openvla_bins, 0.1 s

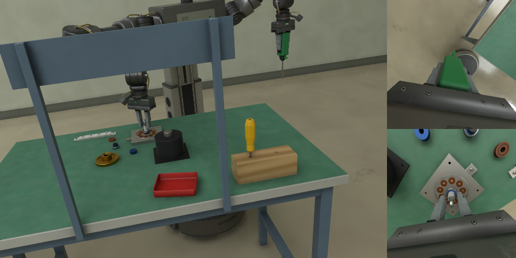R -205 -20 1372, 10 91 41, -90 -9 43, 28. L 435 -402 1585, 10 91 41, -86 28 -42, 42. Base. Camera 575, -10 -91 -41

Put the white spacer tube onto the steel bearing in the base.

126 117 122 128 128 128 64 128 128 128 128 128 128 70 128 128 128
